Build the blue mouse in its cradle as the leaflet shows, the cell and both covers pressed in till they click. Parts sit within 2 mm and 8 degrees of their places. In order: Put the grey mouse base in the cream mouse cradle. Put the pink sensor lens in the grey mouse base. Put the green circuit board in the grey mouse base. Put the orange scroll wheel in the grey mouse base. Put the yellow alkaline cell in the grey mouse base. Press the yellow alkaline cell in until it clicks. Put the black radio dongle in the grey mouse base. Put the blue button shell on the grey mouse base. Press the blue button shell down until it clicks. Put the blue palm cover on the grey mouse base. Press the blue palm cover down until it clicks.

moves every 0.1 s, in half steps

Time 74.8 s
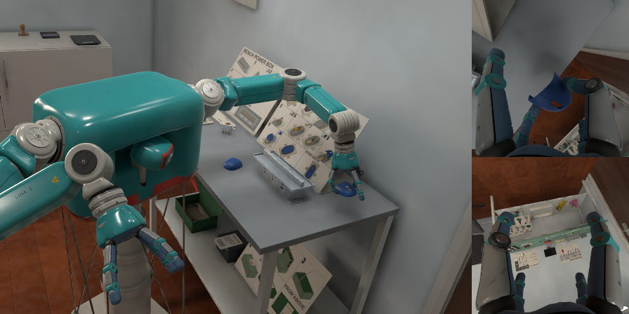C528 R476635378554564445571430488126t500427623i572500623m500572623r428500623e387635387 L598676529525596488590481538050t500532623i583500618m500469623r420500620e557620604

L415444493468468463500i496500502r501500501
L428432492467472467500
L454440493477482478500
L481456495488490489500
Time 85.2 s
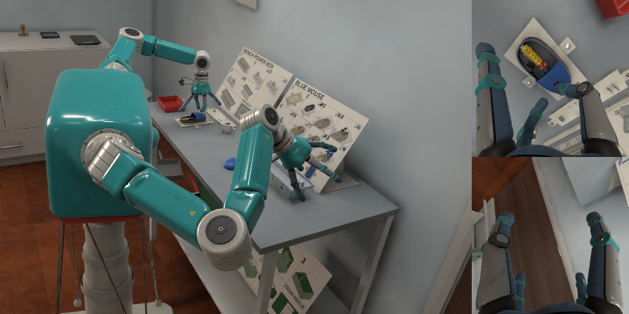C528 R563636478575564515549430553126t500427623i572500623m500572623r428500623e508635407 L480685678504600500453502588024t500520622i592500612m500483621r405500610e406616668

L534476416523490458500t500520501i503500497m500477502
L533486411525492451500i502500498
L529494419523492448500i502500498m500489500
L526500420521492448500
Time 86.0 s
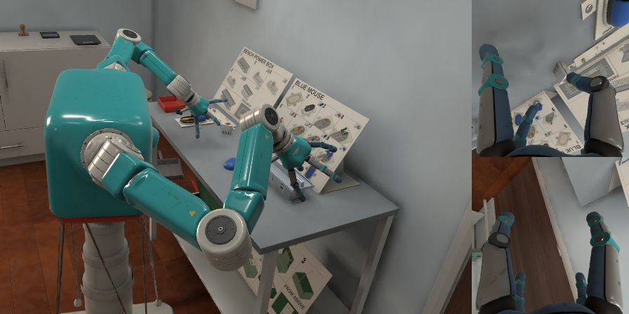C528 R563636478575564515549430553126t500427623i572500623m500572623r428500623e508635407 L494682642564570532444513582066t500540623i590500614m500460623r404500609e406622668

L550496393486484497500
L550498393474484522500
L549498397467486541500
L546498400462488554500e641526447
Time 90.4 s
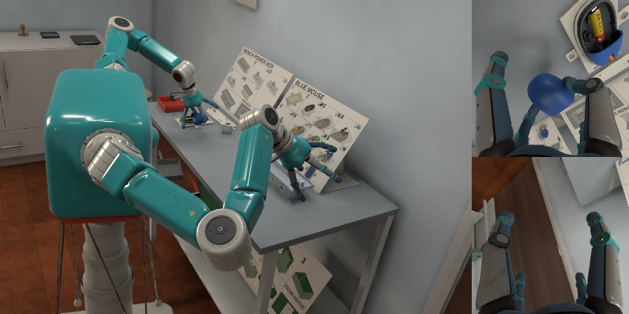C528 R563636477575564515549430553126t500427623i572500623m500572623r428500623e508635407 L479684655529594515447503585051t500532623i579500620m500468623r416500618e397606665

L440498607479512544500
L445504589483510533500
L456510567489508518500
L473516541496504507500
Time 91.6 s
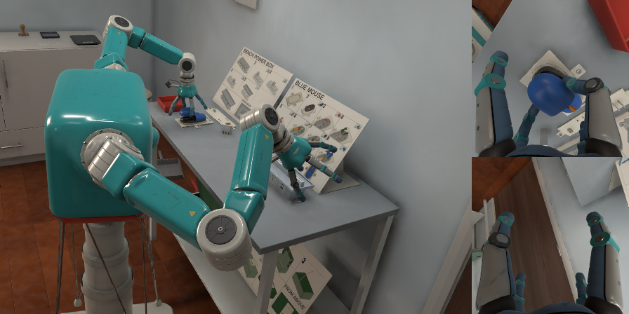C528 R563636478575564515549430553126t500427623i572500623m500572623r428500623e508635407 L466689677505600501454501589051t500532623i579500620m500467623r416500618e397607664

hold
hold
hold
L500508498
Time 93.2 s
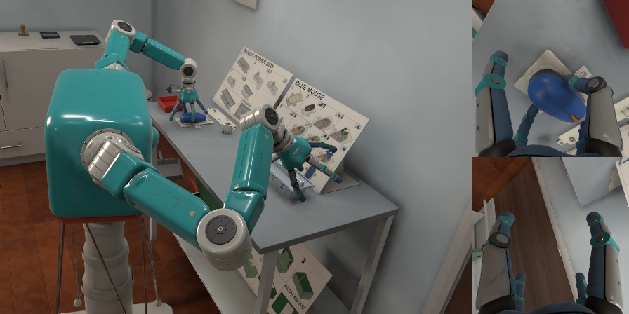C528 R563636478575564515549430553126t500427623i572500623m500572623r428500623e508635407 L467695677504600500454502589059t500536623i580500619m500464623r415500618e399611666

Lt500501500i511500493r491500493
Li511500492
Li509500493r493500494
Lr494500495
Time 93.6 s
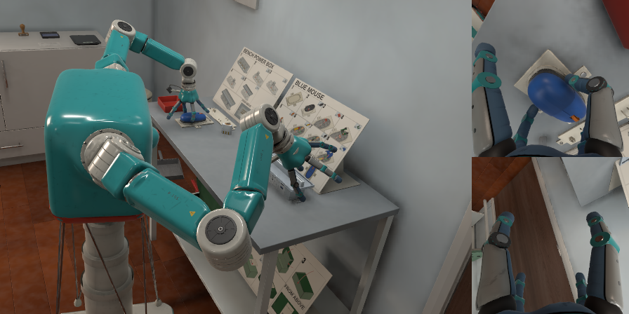C528 R563636478575564515549430553126t500427623i572500623m500572623r428500623e508635407 L467695677504600500454502589060t500537623i593500611m500463623r409500613e399611666

Lr494500495
L498494500
L498482500i501500499r498500498
L500472500t500495500i501500499m500505500r499500499
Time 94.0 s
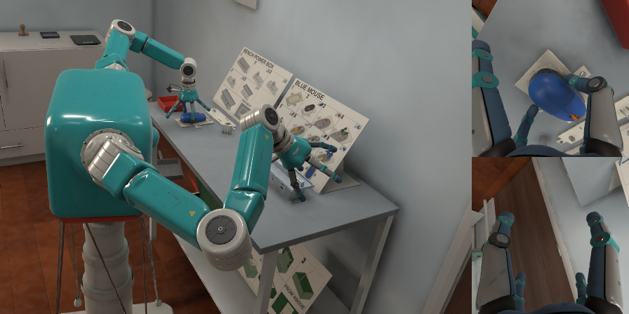C528 R563636478575564515549430553126t500427623i572500623m500572623r428500623e508635407 L467693677504600500454502589060t500537623i595500609m500463623r404500609e398610666

L500470500t500488500m500512500
L499474498t500488500m500512500
L499484498t500488500m500512500
Lt500491497i499500501m500513496r502500501
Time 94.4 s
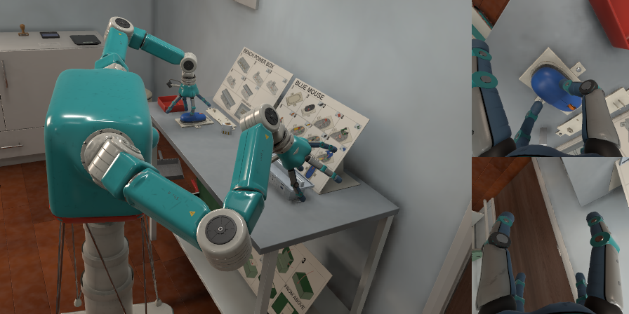C528 R563636478575564515549430553126t500427623i572500623m500572623r428500623e508635407 L467689677504600500454502589036t500525623i596500608m500475624r404500608e397608665

L498498500t500497500i501500500m500503500r500500499
L496500499t500492497i499500501m500512495r501500501
Lt500483491i495500504m500523487r502500502
Lt500497499i499500501m500504499r499500500
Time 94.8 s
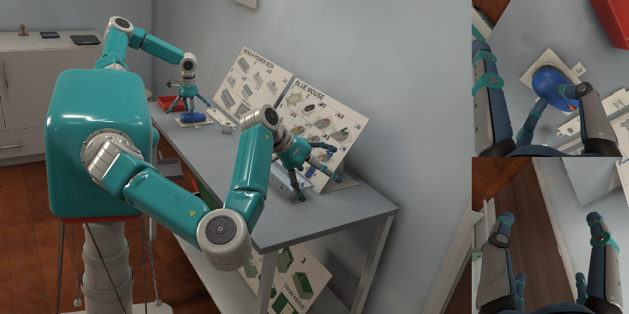C528 R563636478575564515549430553126t500427623i572500623m500572623r428500623e508635407 L467689677504600500454502589011t500513620i594500611m500489618r405500609e397608665

L499500498t500507504m500490505
Li502500498
L498500500i503500497
L498502500m500496501
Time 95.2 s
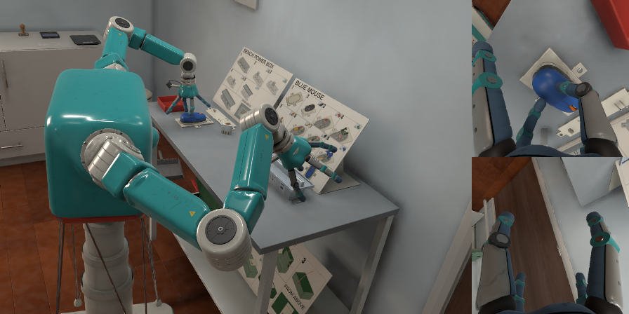C528 R563636478575564515549430553126t500427623i572500623m500572623r428500623e508635407 L467689676504600500454502589025t500520623i594500611m500481623r404500608e397608665

L498504500t500501499
L498506500t500501500
L498508500t500501500
L498510500
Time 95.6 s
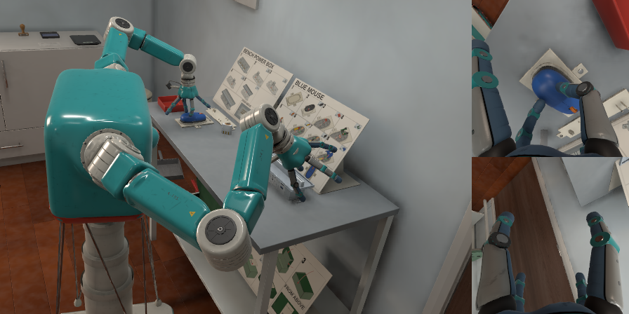C528 R563636477575564515549430553126t500427623i572500623m500572623r428500623e508635407 L467690676504600501454502589027t500520623i596500609m500480623r404500609e397608665

R500498502 L498514500
L498518500
L498520500
L498522500t500498499m500504499
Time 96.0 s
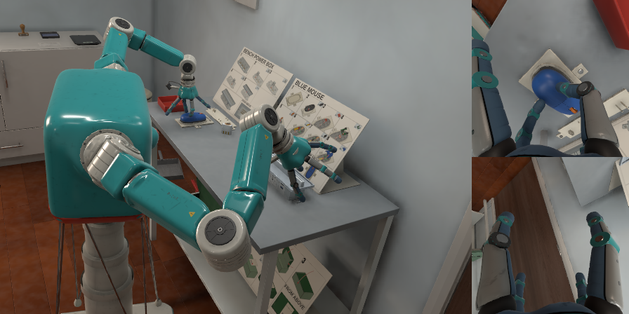C528 R563636477575564515549430553126t500427623i572500623m500572623r428500623e508635407 L467691676505600501454501589027t500520622i596500608m500480622r404500609e398609665

Lt500492497i496500503m500512495r502500502
Lt500486493i495500504m500520490r505500504
Lt500479488i495500504m500530482r506500505
Lt500475486i495500504m500534478r505500504
L496518501t500475485i495500503m500533477r504500503
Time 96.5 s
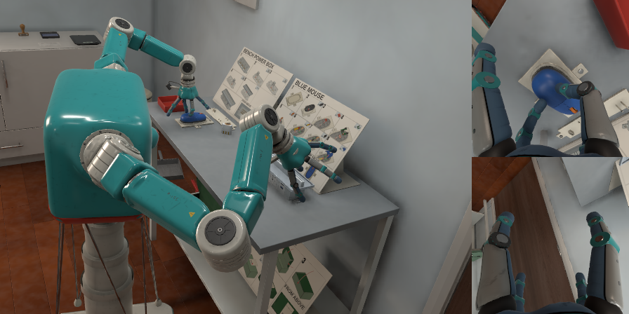C528 R563636477575564515549430553126t500427623i572500623m500572623r428500623e508635407 L467691677505600502454501589016t500517620i591500613m500487618r409500613e398609665

L499500498t500484492i499500501m500519488r501500501
L506472483496502499500t500503502i504500497m500487509r496500497
L519452480501506494500t500521505i506500496m500465515r494500495
L535444476507510487500t500529505i506500495m500456515
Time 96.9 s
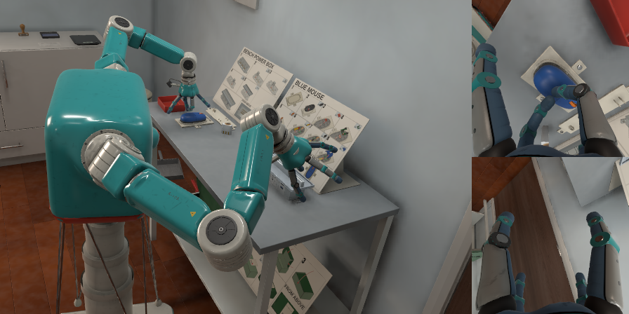C528 R563636478575564515549430553126t500427623i572500623m500572623r428500623e508635407 L468686675506600501455501589009t500516620i592500612m500493616r407500612e397607664

L562450460514520477500t500534503m500457507r497500497
L586456445523530467500t500523501m500470502r497500497
L596466438533538461500
L599472434537542458500t500505499r498500498
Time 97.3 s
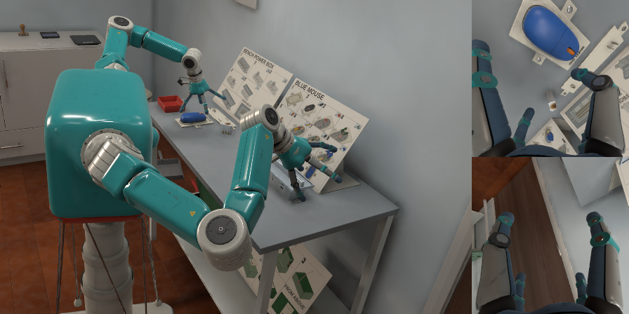C528 R563636478575564515549430553126t500427623i572500623m500572623r428500623e508635407 L486677665530594514475493597085t500549624i596500609m500451624r407500611e399608665

L600476432541540459500t500503499e542540515
L600478432545536462500e558558517
L594478437539530467500t500501500r498500498
L584478447534520473500
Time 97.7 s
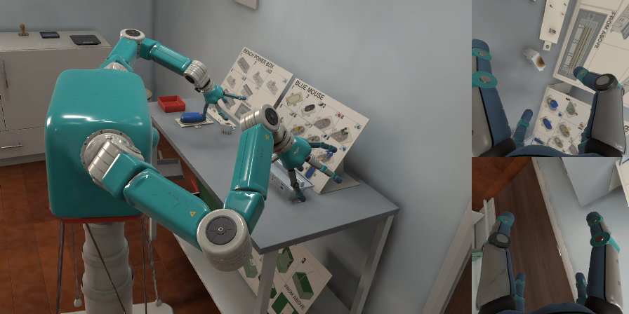C528 R563636478575564515549430553126t500427623i572500623m500572623r428500623e508635407 L508672650561574528496468595090t500552623i596500608m500448623r408500612e411620668

L563482462520510485500r498500498
L542488473510506492500r498500498
L519494488r498500498
hold
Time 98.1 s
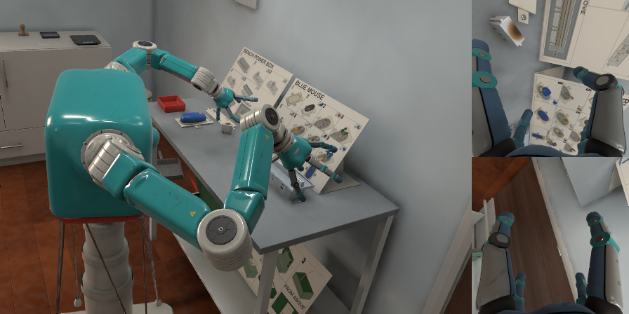C528 R563636478575564515549430553126t500427623i572500623m500572623r428500623e508635407 L518669644569565531498459591090t500552623i596500608m500448623r409500613e421628668

hold
Lr496500497
hold
hold
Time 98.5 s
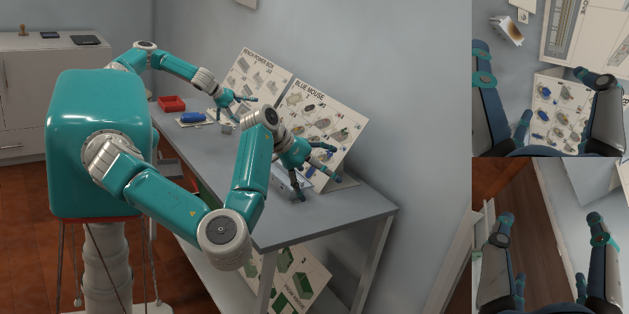C528 R563636478575564515549430553126t500427623i572500623m500572623r428500623e508635407 L518669644569565531498459591090t500552623i596500608m500448623r408500612e421628668

L496498501r497500497
Lr497500497
L498498500r497500497
hold
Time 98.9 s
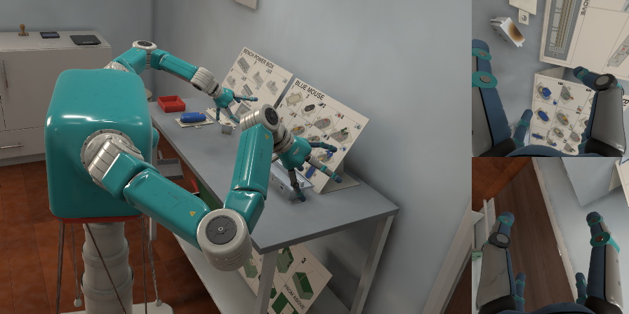C528 R563636478575564515549430553126t500427623i572500623m500572623r428500623e508635407 L518669644569565531498459591090t500552623i596500608m500448623r407500611e421628668

hold
hold
hold
hold
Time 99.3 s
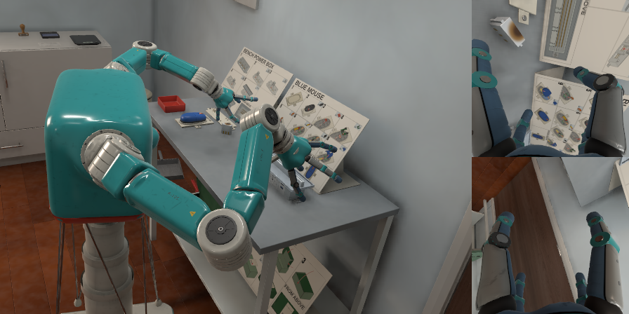C528 R563636478575564515549430553126t500427623i572500623m500572623r428500623e508635407 L518669644569566531498459591090t500552623i596500608m500448623r407500611e421628668

hold
hold
hold
hold
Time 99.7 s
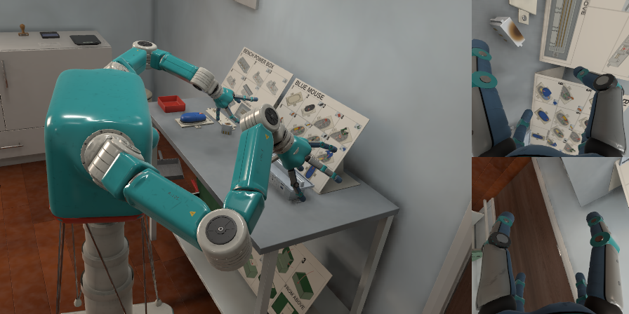C528 R563636478575564515549430553126t500427623i572500623m500572623r428500623e508635407 L518669644569566531498459591090t500552623i596500608m500448623r407500611e421628668

hold
hold
hold
hold
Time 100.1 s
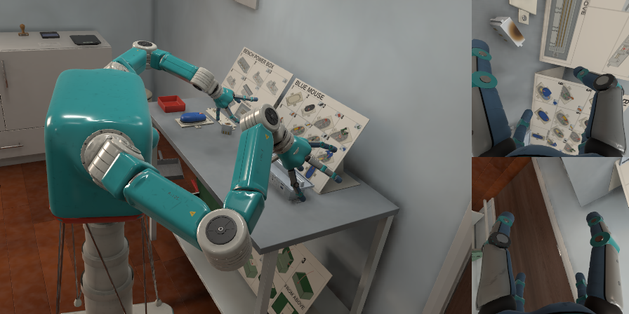C528 R563636478575564515549430553126t500427623i572500623m500572623r428500623e508635407 L518669644569566531498459591090t500552623i596500608m500448623r407500611e421628668

done
